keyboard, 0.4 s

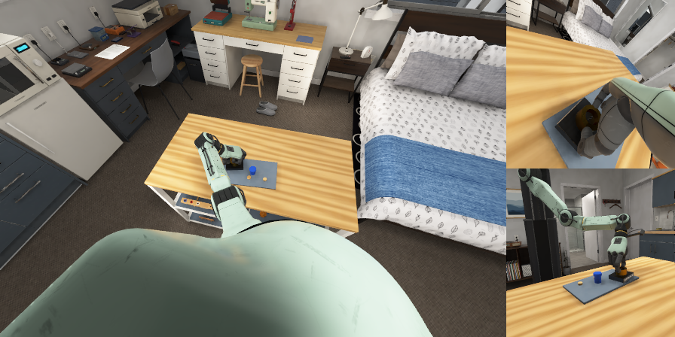R -101 838 576, 1 100 -1, 96 0 28, 29, tips 21 23 132, 22 89 132, 8 53 76, -13 52 68. Camera 884, 1 85 53, 100 -1 0

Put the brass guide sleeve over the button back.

> f1 z2 thumb -1 -9 3 index -2 10 5
